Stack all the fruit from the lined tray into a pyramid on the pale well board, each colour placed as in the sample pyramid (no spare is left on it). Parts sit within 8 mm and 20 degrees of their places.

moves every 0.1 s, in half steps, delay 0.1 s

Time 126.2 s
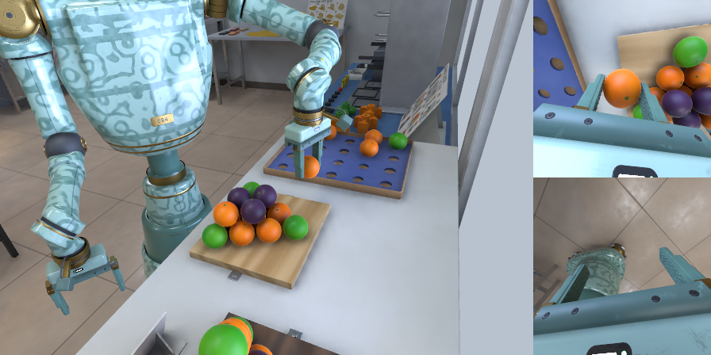C531 R388657377499600500414499449110e362591444 L515606424500600501432500427053e531544494

L447516413498478498500
L452520425498478500500
L459524440498480500500
L468526458498486500500
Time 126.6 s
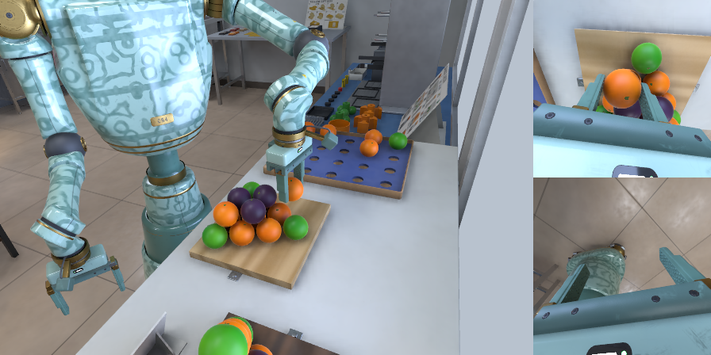C531 R388657377499600500414499449110e362591444 L504610405500600500445501417053e521547475

L478526473498490500500
L487520485
L492514494
L498506498
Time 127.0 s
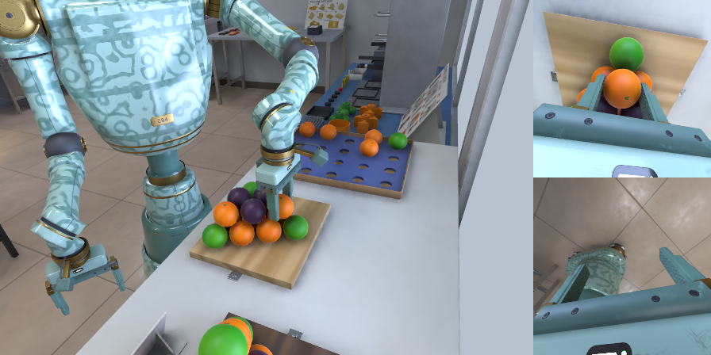C531 R388657377499600500414499449110e362591444 L499615398500600500452500412053e514550468

L498502500500500500500
hold
hold
hold
L500500500500500500515
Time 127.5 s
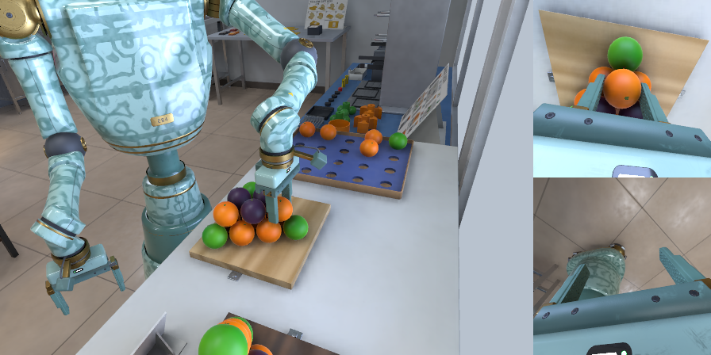C531 R388657377499600500414499449110e362591444 L499616398500600500452500412053e514550468

hold
hold
hold
L500496502
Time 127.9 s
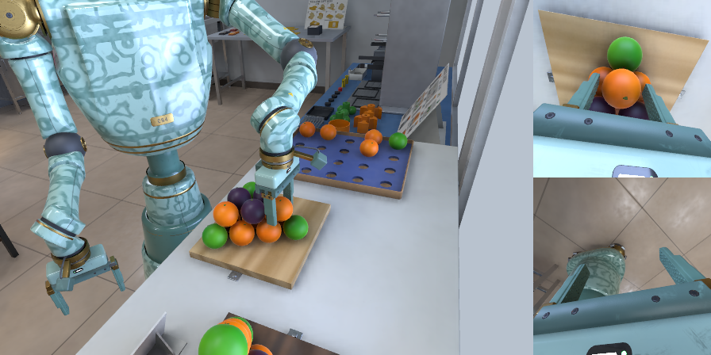C531 R388657377499600500414499449110e362591444 L499616398500600500452500412068e514550468

L504480500
L510460499500504500500
L518442503500508500500
L529434516500510500500
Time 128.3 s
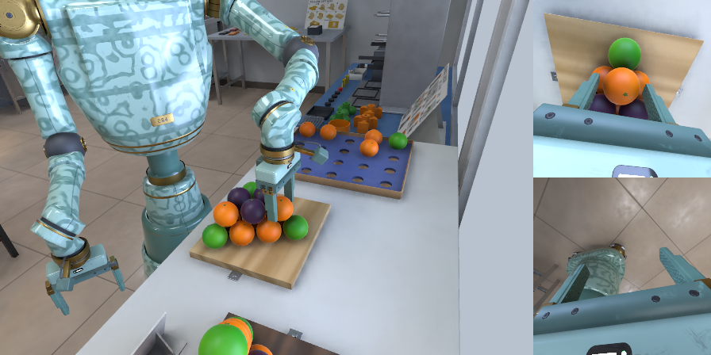C531 R388657377499600500414499449110e362591444 L499612398500600500451500413068e515548468

L546438539500512500500
L560452562500514500500
L566470576502514502500
L567482582502514502500
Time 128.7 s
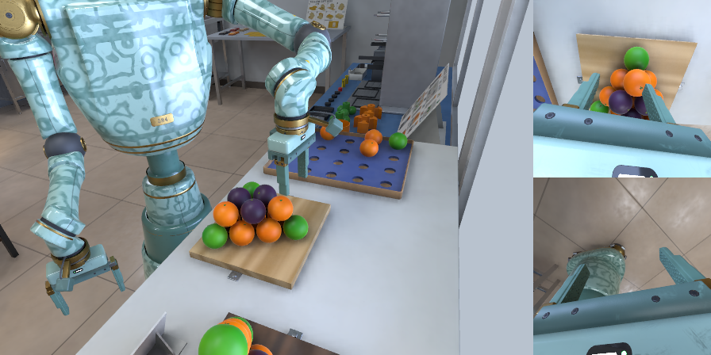C531 R388657377499600500414499449110e362591444 L508599405501600499443500418068e524542476

L567492584502514500500
L565496586502514500500
L565502588502514500500
L565504586500514500500
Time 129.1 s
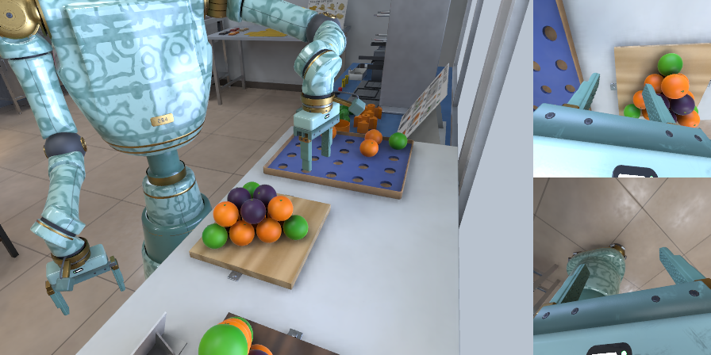C531 R388657377499600500414499449110e362591444 L522597422500600500435500424068e533539494

L565506586500514500500
L565508586502514500500
L563512586502514500500
L563514586500512500500
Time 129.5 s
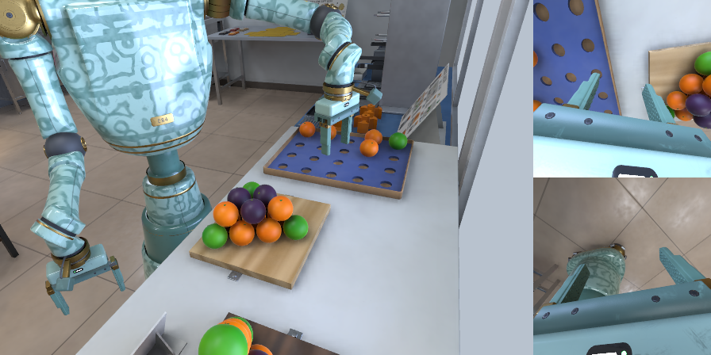C531 R388657377499600500414499449110e362591444 L536598441500600500428500431068e537536513

L563516586500512500500
L561518586500514500500
L561520584502514500500
L561524584502514500500
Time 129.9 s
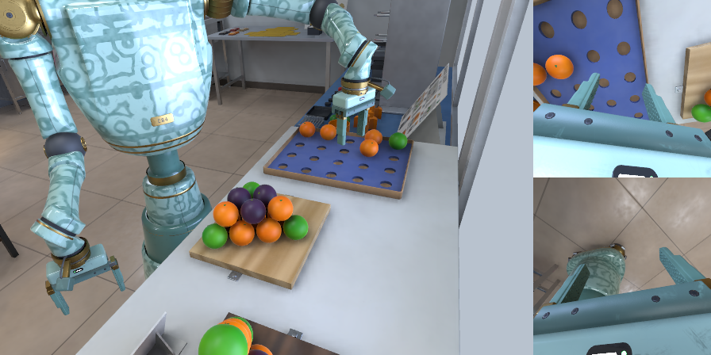C531 R388657377499600500414499449110e362591444 L550602459500600500421500438068e536531528

L561528584500514500500
L559532582500514500500
L550532571500514500500
L541532554500512500500
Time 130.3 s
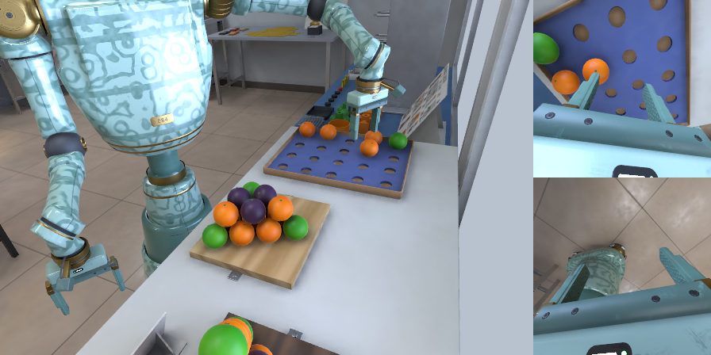C531 R388657377499600500414499449110e362591444 L563608476500600500415500447068e535526537

L528528538500510498500
L517522525500508498500
L507512512
hold
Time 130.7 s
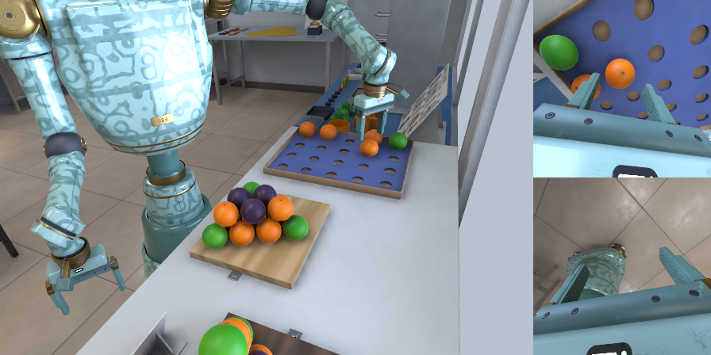C531 R388657377499600500414499449110e362591444 L569614485500600500411500454068e534526540

hold
hold
hold
L500520500
L500540498
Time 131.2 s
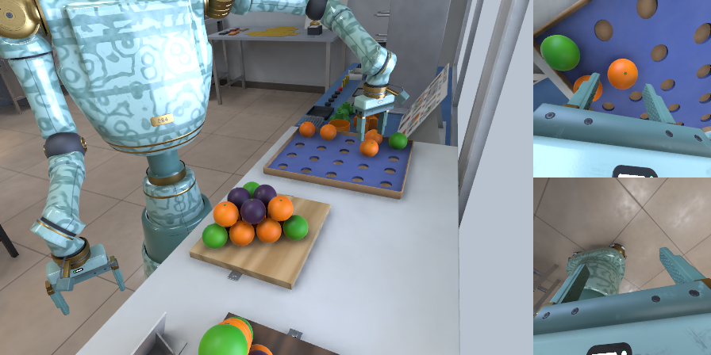C531 R388657377499600500414499449110e362591444 L569614485501600500411501454068e534526539

L500550498
L498548500
L498536502
L500522502500500500500
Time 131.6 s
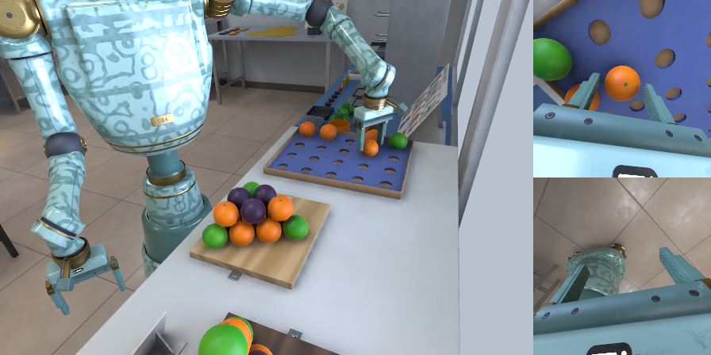C531 R388657377499600500414499449110e362591444 L569624485500600500411500454068e534532536

L500510500
hold
hold
L500498500500500500483
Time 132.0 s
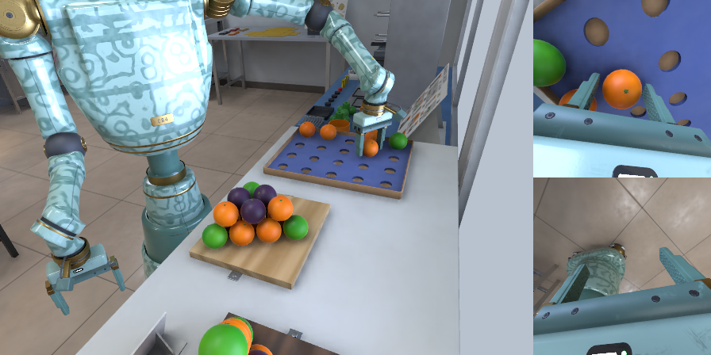C531 R388657377499600500414499449110e362591444 L569627485500600500411500454068e534534535

hold
hold
hold
hold
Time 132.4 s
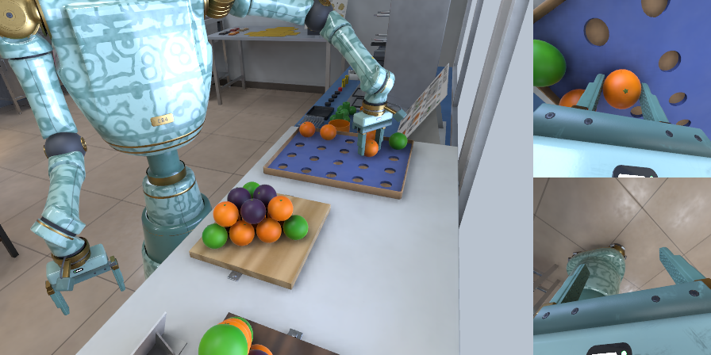C531 R388657377499600500414499449110e362591444 L570627485500600500411500454054e534534535

hold
L494482498
L486466493500502500500
L469454480500504500500
L452450467500506500500
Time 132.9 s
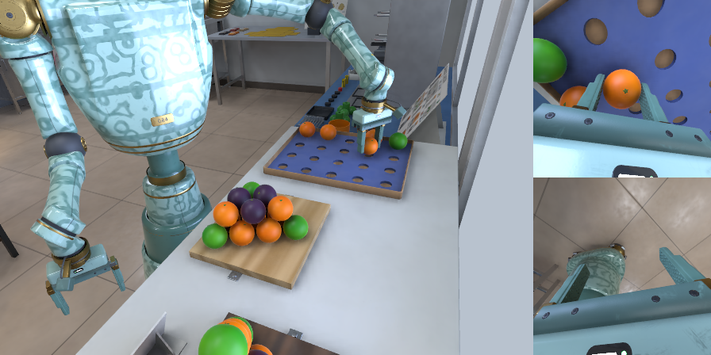C531 R388657377499600500414499449110e362591444 L568624484500600500411500454053e534532536

L434452456500508500500
L423458449500508500500
L417464445500508500500
L413470443500510502500
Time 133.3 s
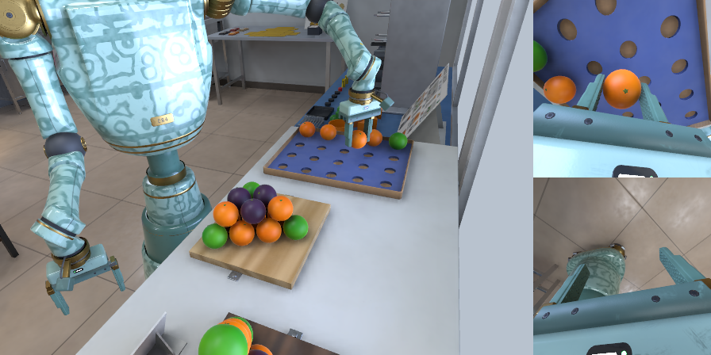C531 R388657377499600500414499449110e362591444 L556614476501600500409501459053e534528538

L413476441500510502500
L413480441500508502500
L413484441500508500500
L411486441500508500500
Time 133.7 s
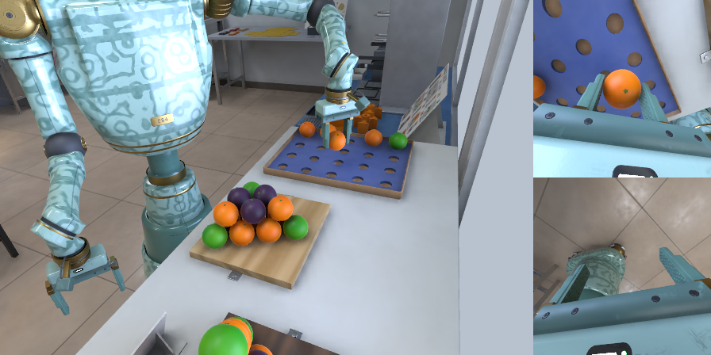C531 R388657377499600500414499449110e362591444 L538609464500600500406500465053e535532533

L411488439500508500500
L411492441500508502500
L411496439500510502500
L413498439500510502500
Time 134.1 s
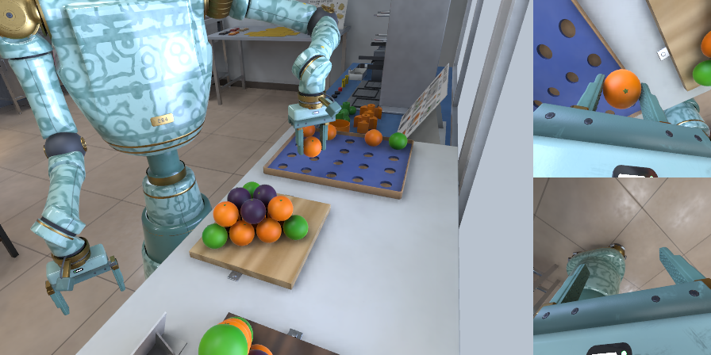C531 R388657377499600500414499449110e362591444 L519606451501600500404501470053e535539520

L413500439500508500500
L413504439500508500500
L413510439498508500500
L417516439498508500500
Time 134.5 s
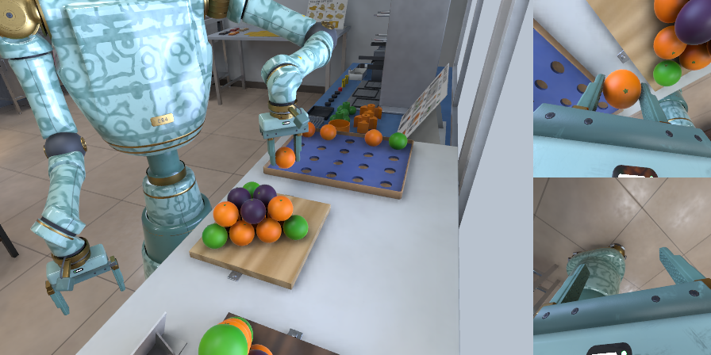C531 R388657377499600500414499449110e362591444 L501607438500600500403500477053e531547503

L427520446500508500500
L440522456500508502500
L458524467498506502500
L473524476498504500500
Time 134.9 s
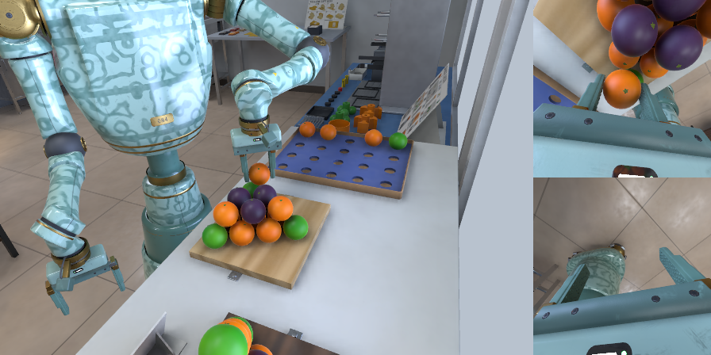C531 R388657377499600500414499449110e362591444 L485611426500600501402500482053e524553487

L485518485500502500500
L492512492
L496506498
hold
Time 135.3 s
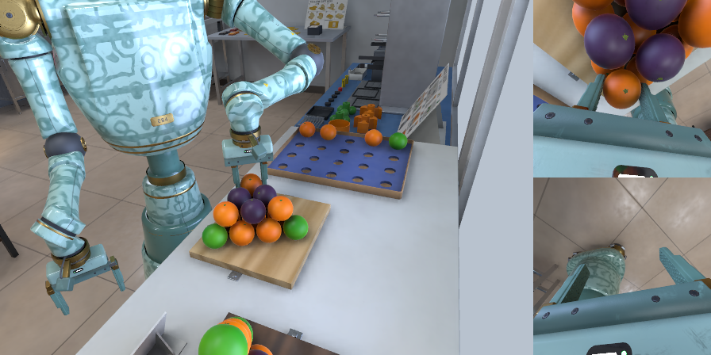C531 R388657377499600500414499449110e362591444 L481615422500600500401500484053e520556483

hold
hold
L500498500500500500515
hold
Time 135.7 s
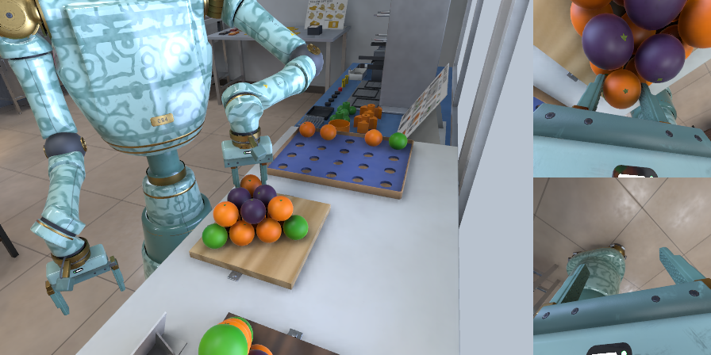C531 R388657377499600500414499449110e362591444 L481616422500600500401500484058e520556483

hold
L500500500
L500496502
L500480506
L501460512
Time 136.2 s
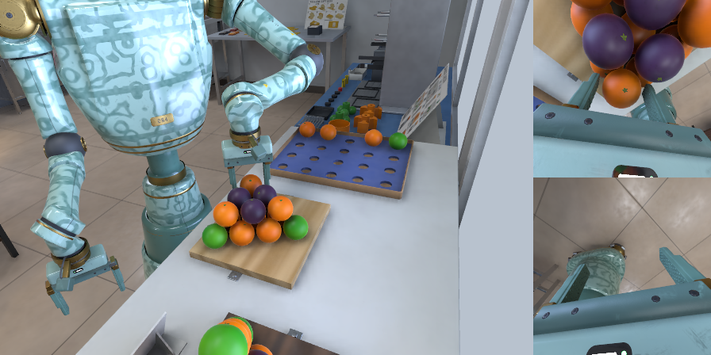C531 R388657377499600500414499449110e362591444 L481615423500600500401500484068e520556483

L506442528500498500500
L513434549500496500500
L524442574500496500500
L535454592502496500500
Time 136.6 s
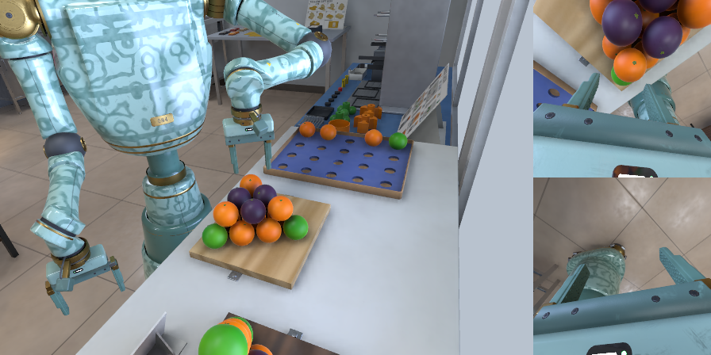C531 R388657377499600500414499449110e362591444 L483603430500600499402500483068e525550487

L540468605502496500500
L542480607502496500500
L544492607502496500500
L546498609502496500500
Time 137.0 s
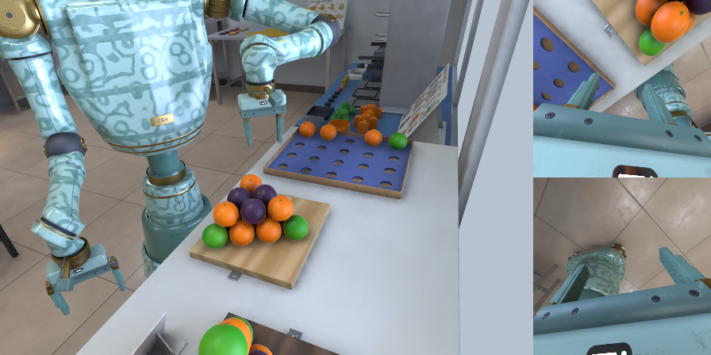C531 R388657377499600500414499449110e362591444 L492597451500600499402500480068e534541506

L546504609502496500500
L546508607502496500500
L546512607500496500500
L546514607500496500500
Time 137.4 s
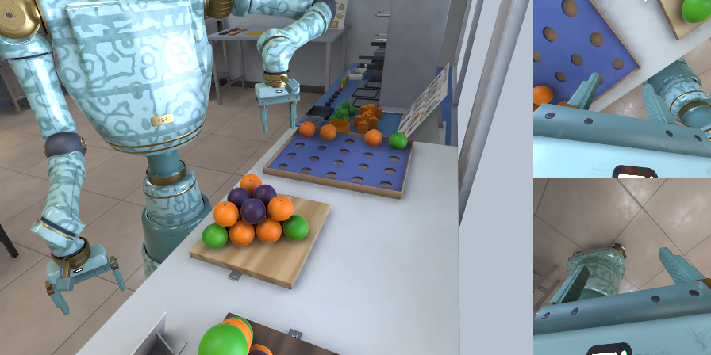C531 R388657377499600500414499449110e362591444 L501598474500600500403500477068e535530532

L546516605500496500500
L546520603502494500500
L546524603
L546526603500496500500
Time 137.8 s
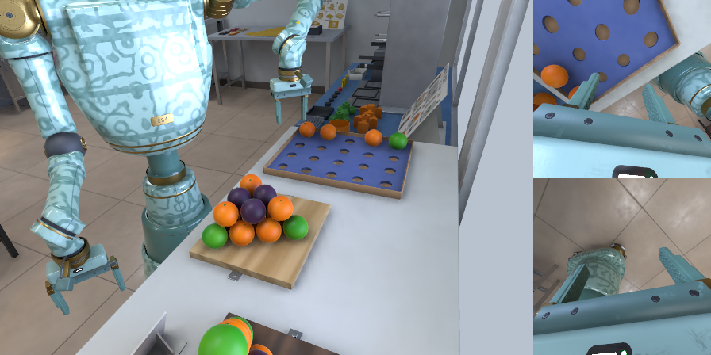C531 R388657377499600500414499449110e362591444 L511602496500600500403500474068e529511552

L546530601500496500500
L542532599500496500500
L537532586500496500500e481474515
L532530570500496500500e487490511
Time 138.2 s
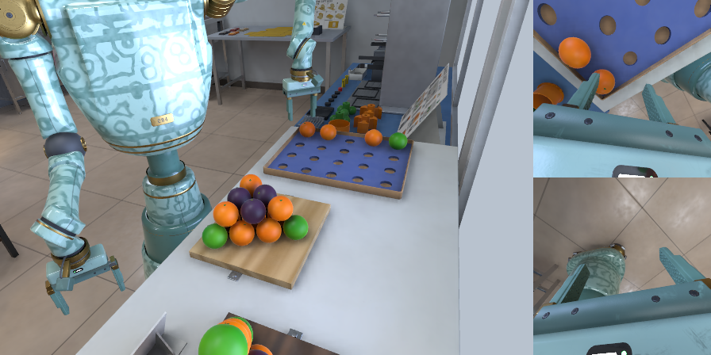C531 R388657377499600500414499449110e362591444 L522610519500600500404500471068e522496560

L521526549500496500500
L514520533
L507510516
hold
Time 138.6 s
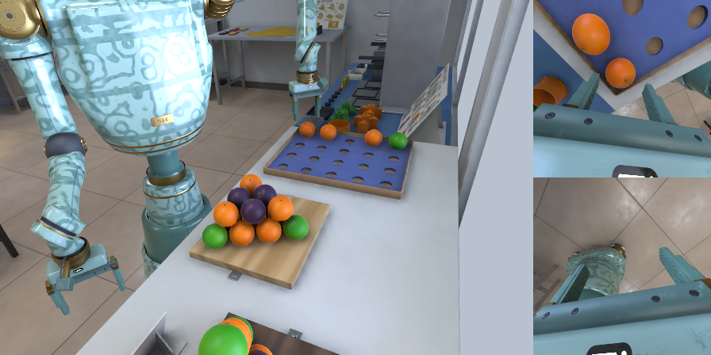C531 R388657377499600500414499449110e362591444 L525614526500600500405500470068e521496561

hold
hold
L500520498
L502540498
L502552498
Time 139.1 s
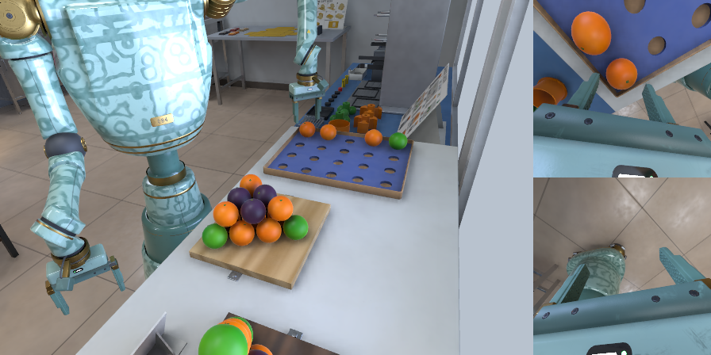C531 R388657377499600500414499449110e362591444 L525617526500600500405500470068e522497561

L502550500
L500536500
L498520500
L498510500
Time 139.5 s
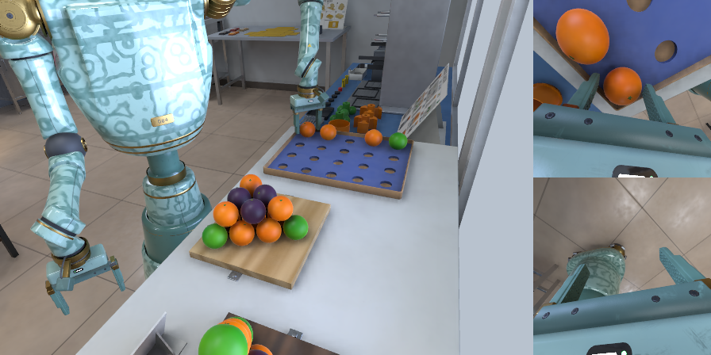C531 R388657377499600500414499449110e362591444 L526626526500600500405500470068e526506558

hold
hold
L500498500500500500483
hold
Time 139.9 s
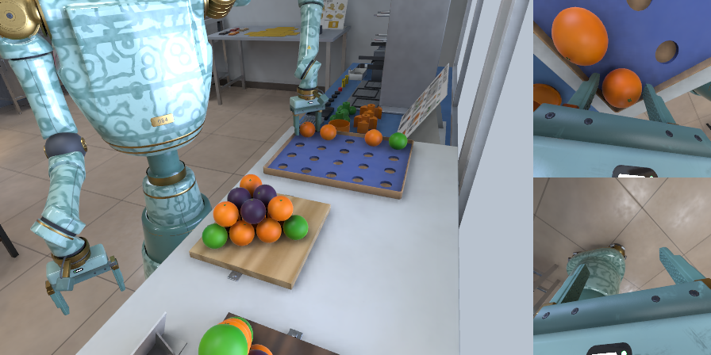C531 R388657377499600500414499449110e362591444 L525627526500600500405500470066e526507557

hold
hold
L500498500500500500497
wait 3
L496484494
